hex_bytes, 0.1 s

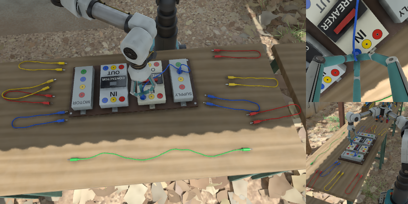R -58 783 431, 1 100 -1, 35 -1 -94, 1, tips 0 -8 198, 6 3 198, -5 3 198. Base. Camera 876, -2 90 44, 100 2 0

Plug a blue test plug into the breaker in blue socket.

7FC7F782F80E7FA800F15800800800800800800800800800800800800
